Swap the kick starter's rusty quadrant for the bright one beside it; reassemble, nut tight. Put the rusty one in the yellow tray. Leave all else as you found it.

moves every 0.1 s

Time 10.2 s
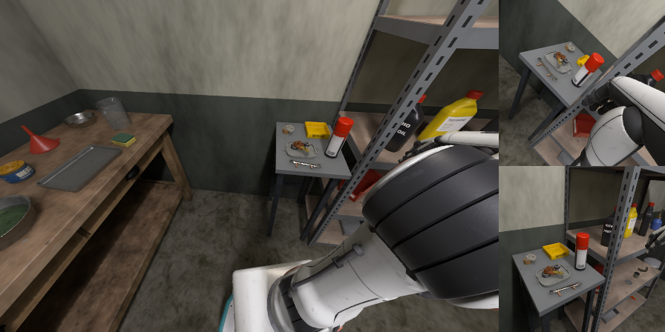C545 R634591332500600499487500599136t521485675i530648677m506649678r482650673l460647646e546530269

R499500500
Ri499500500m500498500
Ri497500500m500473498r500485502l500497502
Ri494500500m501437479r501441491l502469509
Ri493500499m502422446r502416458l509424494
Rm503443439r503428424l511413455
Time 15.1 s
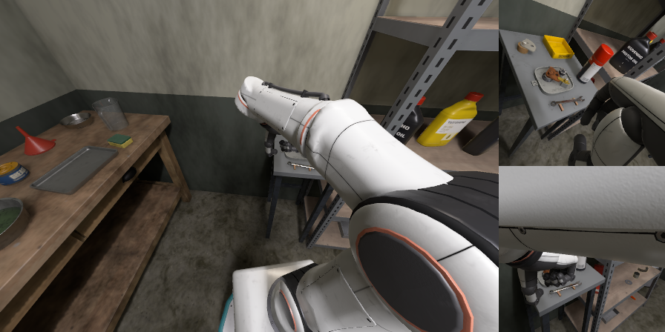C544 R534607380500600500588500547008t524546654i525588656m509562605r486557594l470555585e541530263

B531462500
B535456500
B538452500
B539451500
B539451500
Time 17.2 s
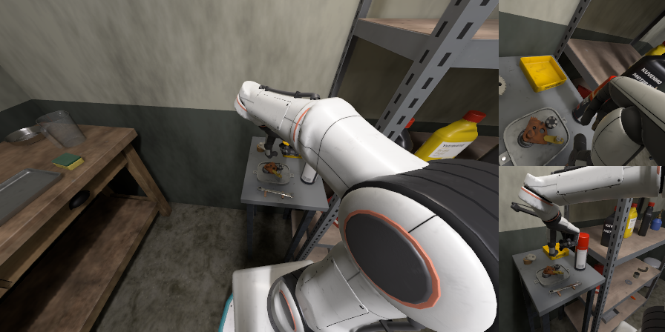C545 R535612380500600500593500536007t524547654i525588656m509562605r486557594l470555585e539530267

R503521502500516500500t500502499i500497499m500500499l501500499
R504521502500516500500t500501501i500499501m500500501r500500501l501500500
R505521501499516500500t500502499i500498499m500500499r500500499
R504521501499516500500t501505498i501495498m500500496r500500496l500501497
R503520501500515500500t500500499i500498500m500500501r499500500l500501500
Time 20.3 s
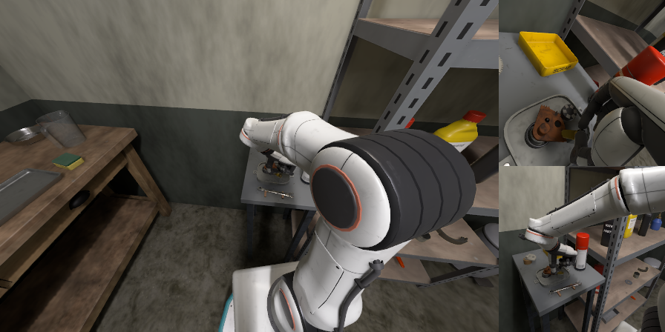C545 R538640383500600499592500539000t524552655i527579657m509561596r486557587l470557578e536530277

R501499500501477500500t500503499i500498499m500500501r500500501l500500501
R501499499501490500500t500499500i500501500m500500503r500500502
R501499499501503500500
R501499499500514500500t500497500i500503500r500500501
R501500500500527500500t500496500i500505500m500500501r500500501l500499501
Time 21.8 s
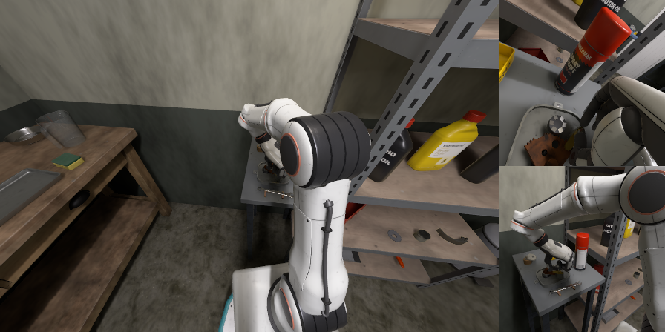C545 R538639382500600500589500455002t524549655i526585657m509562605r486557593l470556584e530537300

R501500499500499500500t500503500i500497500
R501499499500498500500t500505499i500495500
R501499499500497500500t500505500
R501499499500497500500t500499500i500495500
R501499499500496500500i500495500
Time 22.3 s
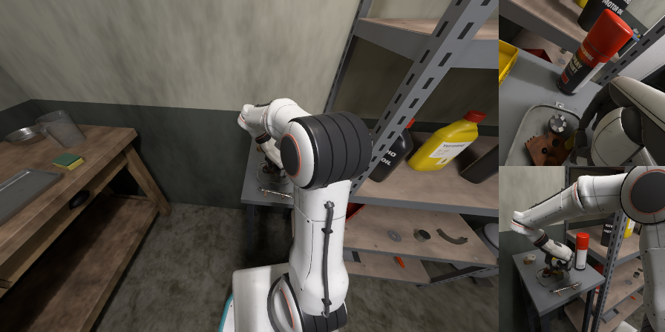C545 R538639382500600500591500458000t524552655i526580657m509561605r486557593l470555584e530537299

R502500499500492500500i500495500
R501499499500477500500t501503498i501498498m500500499
R500499500501461500500t501505498i501498498m500500496r499501497l500501497
R500498500501454500500t501506498i501497497m500500495r500500496
R500498499501452500500t500507498i500495498m500500495r500500496l501500496
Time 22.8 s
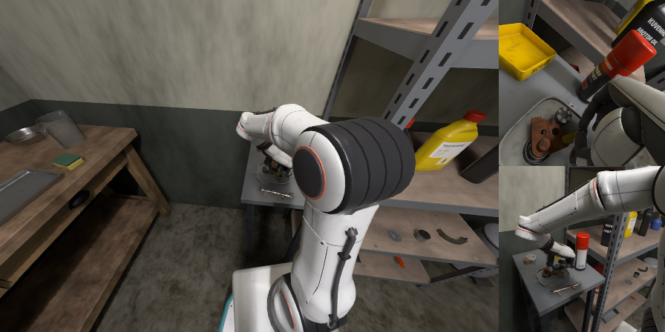C545 R538640383500600499600500509000t525551655i526579657m509562602r486557591l470556582e533532285

R501498499501452500500t500508497m500500495r500500496l501501497
R501498499501453500500i501494497m500500496r500500496l501501497
R501498499501456500500t500509496i501493496m500500496r500500496l500501497
R501498499502459500500t501509496m500500497r500500497
R502497499502469500500t501504498i501497498m500500499r500500499
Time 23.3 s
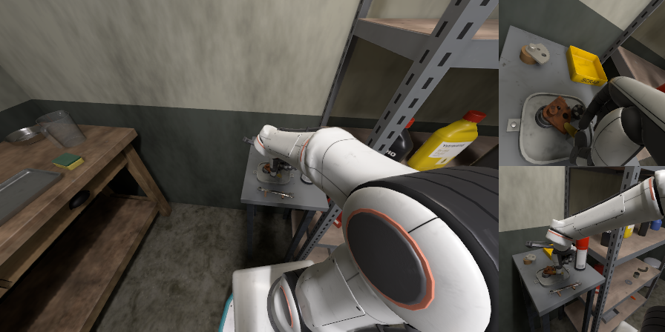C545 R537640383500600498558501581000t524551655i526579657m509562595r486557585l470557577e540530263

R502497499502482500500t500499500i500500501m500500502r500500502l500500502
R502498500501497501500i500501500
R501499500501509501500t499498500i499502500
R501500500500522501500t500497500i500503500
R501500499500535500500i499505500m500500503r500500502l501499502
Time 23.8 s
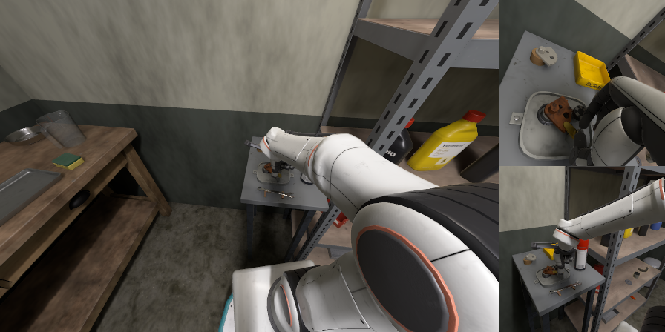C545 R538639383499600500559501581001t524549655i526580657m509562597r486557587l469557579e540530262

R500500500500543500500t500500499r500500503l500500502
R500500500499546500500m500500503l500500502
R500501500498547500500m500500503r499500503l500500502
R500502500498547500500t500501500m500500503r499500503l501499503
R500502499498547500500m500500503
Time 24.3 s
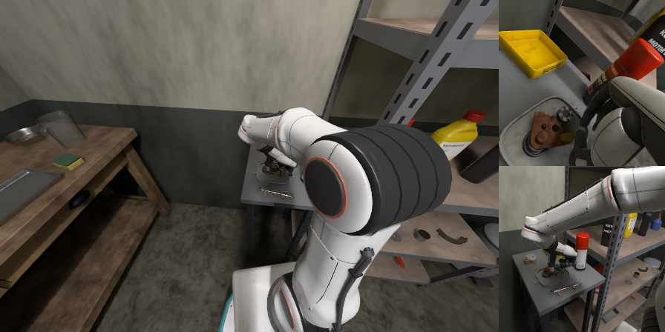C545 R538639383499600501600501509003t524549655i525585657m509561602r486557592l470556583e534532284

R500501499498547500500i500499499m500500503r500501502
R500501499498547500500m499501503
R500501499499546500500
R501501498499546501500
R501501498499547502500
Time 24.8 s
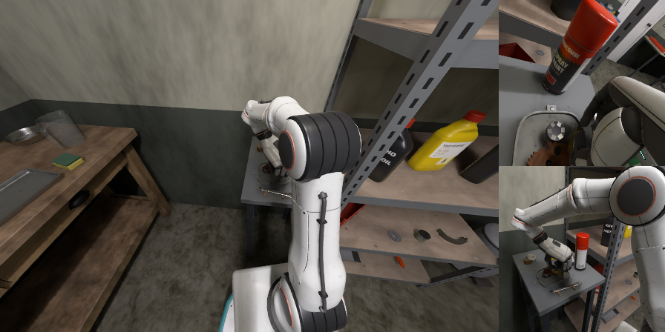C545 R538639382501600501570500428003t525549655i525584657m509562605r486557594l470556584e531540306

R501501499499535501500t500505500i501495500
R501500500499517501500
R500499499499503501500
R500499498500498501500t500499500i500495500
R500500498500496501500t500499499i500495500
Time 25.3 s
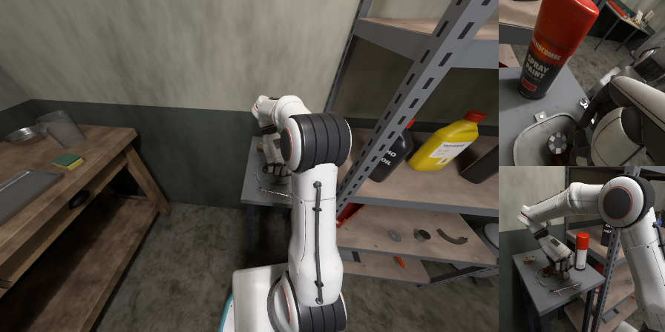C545 R538639382500600500545500411000t525552655i526580657m508562605r486557594l470556584e533543312

R501500499500495500500i500495500
R500500500500485500500t500504498i500498498r500500499
R500500500500469500500t501507497i501496496m500500496r500500496l500500497
R500499499501457500500t501509496i502493495l501500496
R500498499501453499500m500500495r500500496
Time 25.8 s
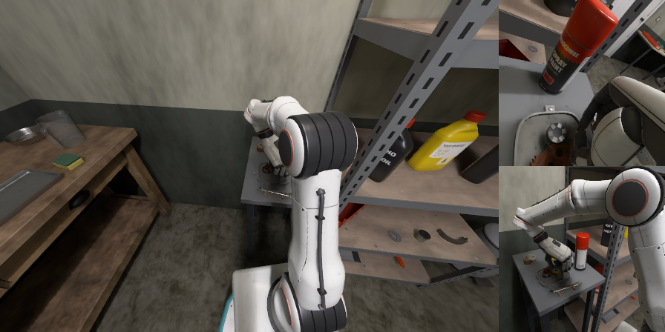C545 R538640382499600500577501437000t525551655i526579657m509562602r486557591l470556582e531539305

R500498499501453499500m500500495r500500496l501501496
R501498500501453499500r500500496
R501498500501453499500m500500496r500501496l500501497
R501498500501453499500m500500496r500501496l500501497
R501497500501453500500
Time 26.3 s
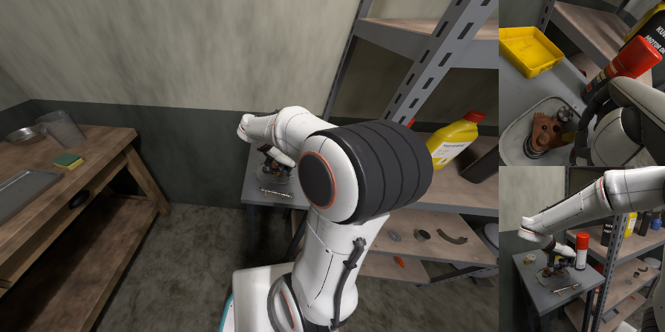C545 R538640383500600500598500521000t525551655i527579657m509562596r486558585l470558577e534531282

R501497499501454500500m500500496r499501496l500501497
R501497499501455500500m501500496l500501497
R501497499501457500500
R501497499502463500500t500506498i500496498m500500499r500501499
R502497499502477500500t500501499i500499499m499500502r500500501l500500501
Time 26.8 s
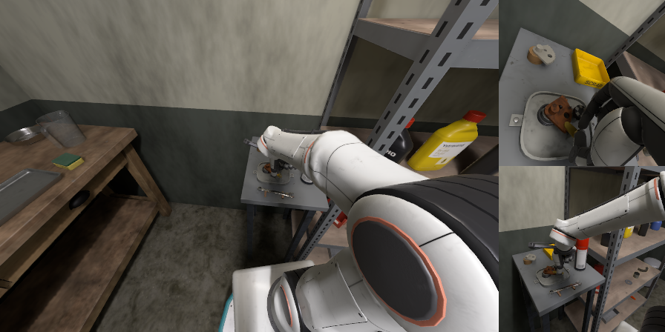C545 R537640383500600499553501585000t525551655i527579657m509562591r486558581l469559573e540530261

R502497500502491500500t500499500i500501500l500499502
R501498500501504501500t499498500i500502500
R501499499500516501500t500498500i500503501
R501500500500531500500t500498500i500505500m500500503r500499503l501500502
R500501500500542500500t499500500i499504500m500499507r500500505l502498504
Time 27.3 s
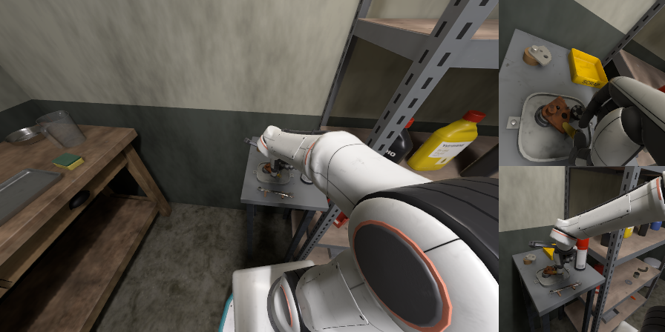C545 R538639383499600500566501575002t525549655i527581657m508562593r486558583l469558575e539530264

R500501500500547500500m500500509r500499505l501498505
R500501500499550500500m500500508l500499502
R500501500498552500500m500500503r500500503l500500502
R500502499498553500500t500501499m500500503r500500503l500500502
R500502499498553500500
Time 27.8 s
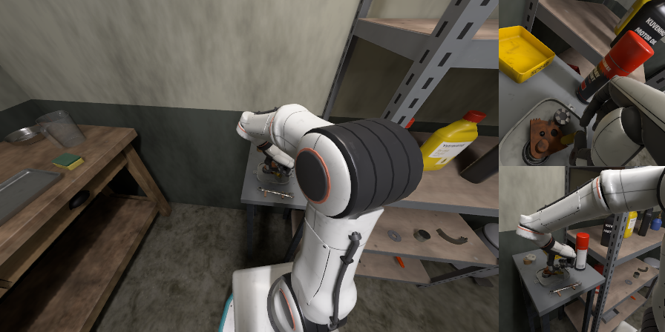C545 R538639383500600502600500490002t524549655i526585657m509561603r486557589l469556580e532533289

R500501499498554501500r500500503l500500502
R500501499498554501500m500500502r500500503l501500502
R500502498498551501500r500500503l501500502
R500501499499535501500l501500502
Rl500499502
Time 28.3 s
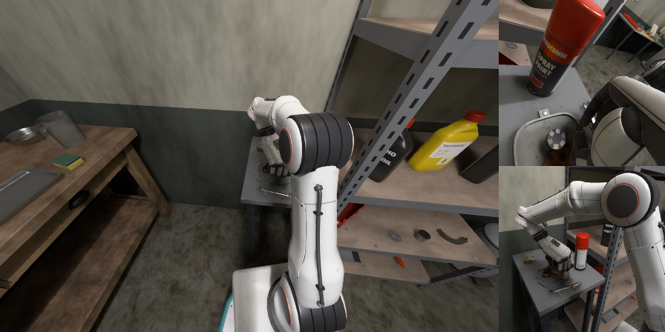C545 R538639382501600500553500415002t524550654i526585657m509561605r486557593l470556584e532542310

R500500499499502501500
R500500498
hold
hold
hold
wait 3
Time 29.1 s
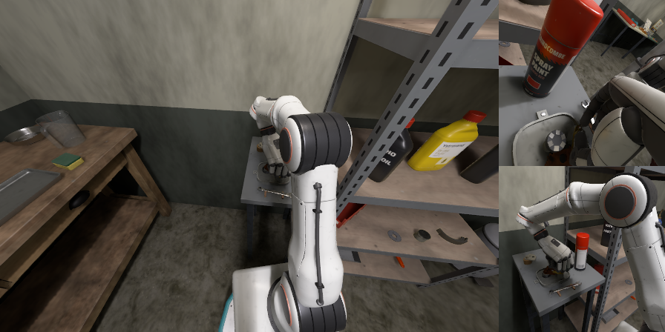C545 R538639382500600499552500414002t524550654i526585657m509561605r486557594l469555585e532543311

R500499498501504500500t500504500i500495500
R500499498501508500500
Rt500504500i500494499
R501500499500500501500t500499500i500494500
R501500498500497500500
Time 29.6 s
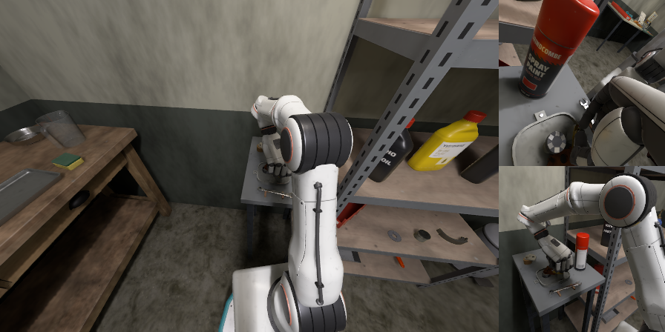C545 R538639382500600500547500411000t524551655i526579657m509561605r486557594l469555585e532543312

R502500498500492500500t500501499i500499499m500501500
R501500500500477500500t501506497i501497497m500501497r500501497l501501497
R501499500500462500500t501509496i501495496m500499495r500500496l501501496
R500498499501454499500m500500495r500500496
R500498499501454499500i501493496m500500495r500500496l501501496
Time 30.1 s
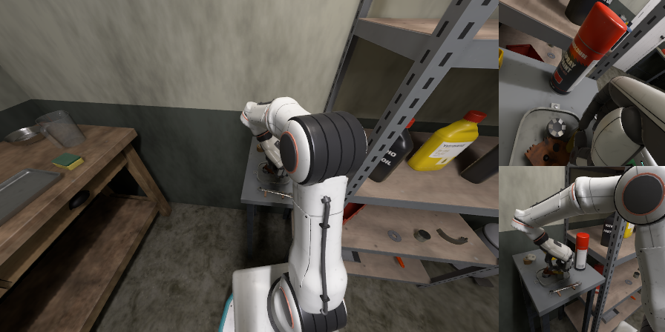C545 R538639382499600500588501453000t524551655i526579656m509561600r486557590l470556581e531538302

R500498499501454499500m500500495r500500496
R500498499501454499500m500500496r500500496l501501497
R500498499501454499500m500500496r500501496l500501497
R500498499501453499500m500500496r500501496l500501497
R500497499501453500500
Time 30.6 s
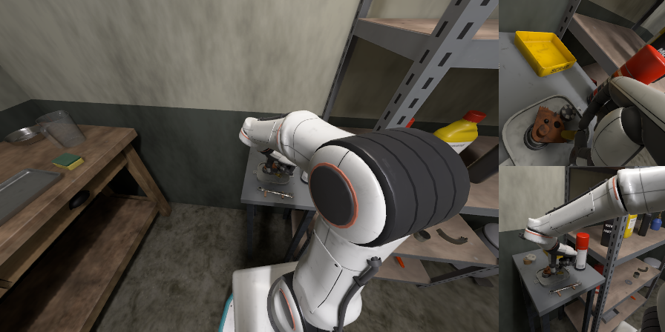C545 R538640383500600499592500538000t525551655i526579656m509562593r486558584l470558576e535531279

R500497499501455500500m500501496r499501496l500501497
R501497498501457500500
R501497498502460500500i501494497
R501497499502470500500t500503499i501497499m500500501r500500501l501500500
R501497499502484500500t500499500i500501500m500499502l500499502
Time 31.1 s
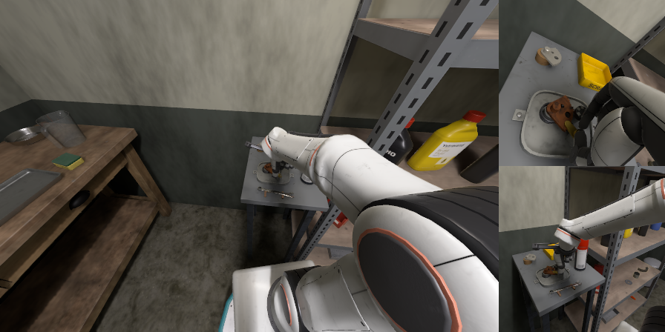C545 R537639383500600499547501588000t525551655i526579657m509563591r486558581l469559574e540530260

R501498499501498500500t500498500r501500502
R501498499501510500500t500497500i500502500
R500500499500524501500t500497500i500503500
R500500500500536501500t499499500i499504500m500500503r500499503l501500502
R501500501500543500500t500501500m500500508r499499503
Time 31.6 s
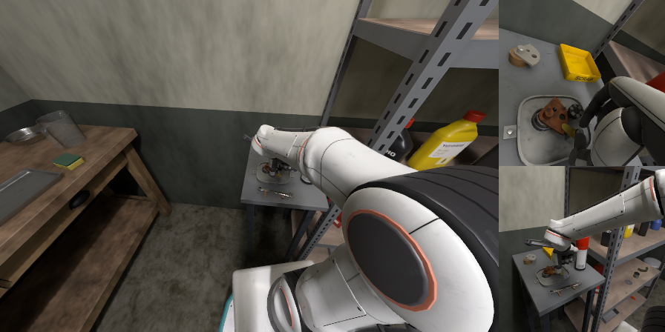C545 R538639382499600501577500564003t524548655i526583657m509562594r487558584l469558576e539530265

R501501500499546500500m500500509l500499502
R500501500498547500500m500500507r499499503l500499502
R500501500498546500500m500499504l500499502
R500501499498546500500m500500503r500500503l500500502
R500502498498547500500m499501503r500500503l500500502
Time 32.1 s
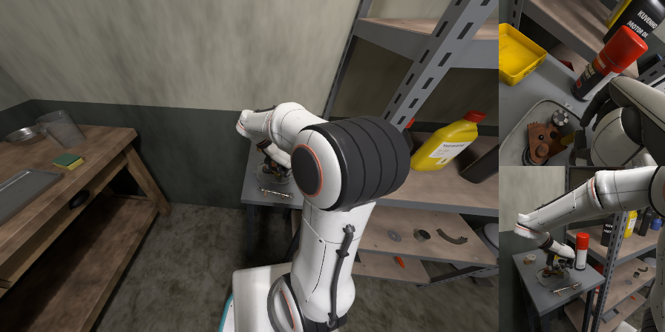C545 R538639382500600501598500481002t525549655i525584657m509561603r486557588l469557579e532533289

R500502499498547501500r500500503l501500502
R501501499499547501500r500500503l501500502
R501501499499546501500r500500503l501500502
R501501499499546501500m500500501r500501503l501499504
R501500499499534501500i501495500
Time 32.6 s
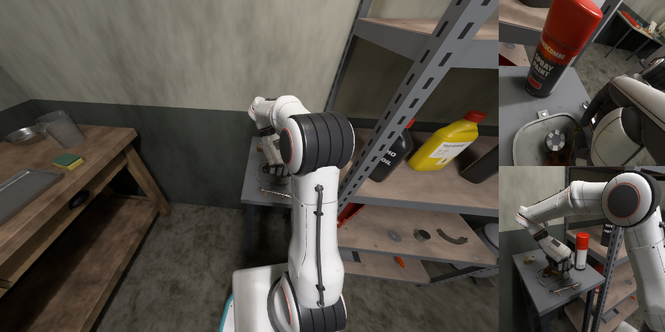C545 R538639382501600501549500413002t525549655i525584657m509561605r486557593l470556584e532542310

R501500499499514502500
Ri501495500
R500499499500498501500i500494500
R500499499500496500500
R500499499500495500500t500501499i500498499
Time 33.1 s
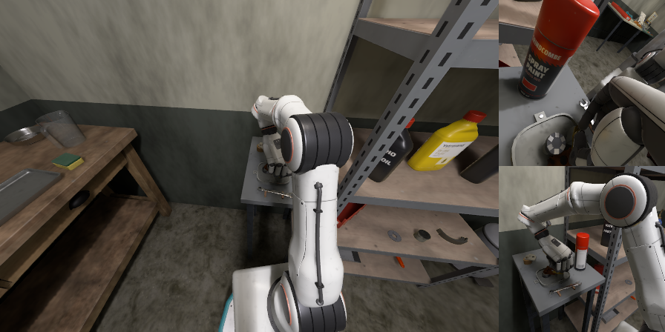C545 R538639382500600500547500412000t525549655i526577658m509561605r486557594l470556585e533543312

R500500500500484500500t500504499i501498498m500501500r500500499l500500499
R501500500500467500500t500505498i501496497m500500496r500500496l500500496
R500499499501456499500l501500496
R500498499501453499500t500506498i500495498m500500495r500500496l501501496
R500498499501454499500t500506497i501494497m500500495r500500496l501501496
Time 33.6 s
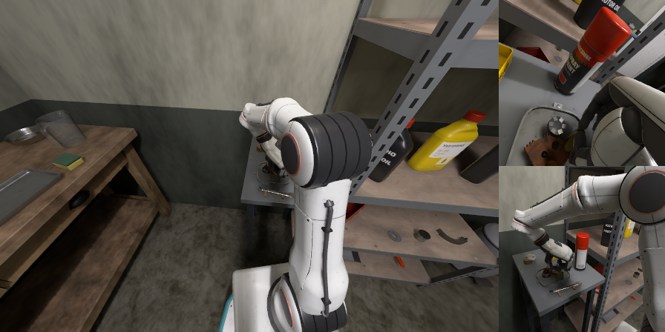C545 R538639382499600500592501462000t525550655i526578657m509562600r486557589l470556580e531537300

R500498499501453499500t500507497r500500496
R500498499501454499500t500508496i501493496m500500496r500501496l500501497
R500498499501454499500t500509496i501492496m500500496r500501496l500501497
R500498499501453500500m500500496r500501496l500501497
R500497498501454500500m500500496r500501496l500501497
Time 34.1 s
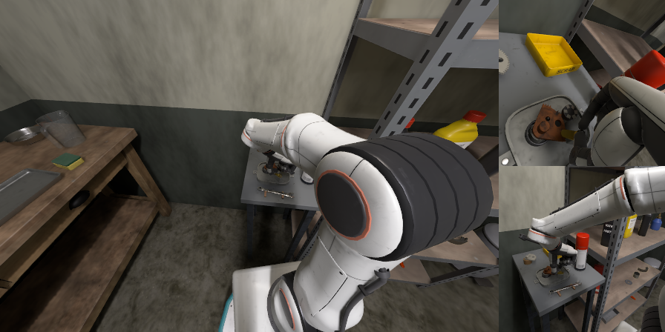C545 R538639383499600499588501547000t525550655i526578657m509562593r486558583l470558575e536530276

R500497498501456499500m500501496l500501497
R501497498501458500500r499501498
R501497498502464500500t500506497i501495497m500500499l500500499
R502497498502478500500t500501500i500499500m500499502r500500501l500500501
Rt500499500i500501500
